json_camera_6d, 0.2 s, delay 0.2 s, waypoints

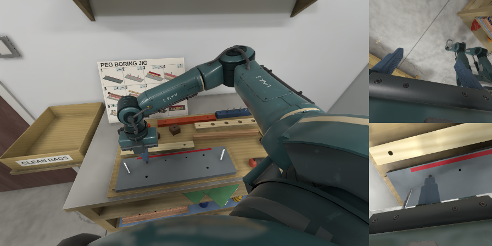R -141 122 511, 1 75 67, 99 -11 11, 0. L -558 283 1, 0 74 67, 81 -39 44, 110. Base. Head -36 42. Camera 500, 0 -75 -67
{"right": {"position": [-0.141, 0.122, 0.511], "rotation": [-0.157, -0.656, 0.738, 0.988, -0.111, 0.111], "gripper": 0.000}, "left": {"position": [-0.558, 0.283, 0.001], "rotation": [-0.586, -0.541, 0.603, 0.810, -0.391, 0.436], "gripper": 0.110}, "base": [0.000, 0.000, 0.000], "head": [-0.626, 0.731]}

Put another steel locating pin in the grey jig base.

{"right": {"position": [-0.097, 0.083, 0.526], "rotation": [-0.156, -0.655, 0.740, 0.988, -0.113, 0.108], "gripper": 0.024}, "left": {"position": [-0.558, 0.282, 0.001], "rotation": [-0.586, -0.540, 0.604, 0.810, -0.391, 0.436], "gripper": 0.110}, "base": [-0.001, 0.000, 0.000], "head": [-0.625, 0.731]}
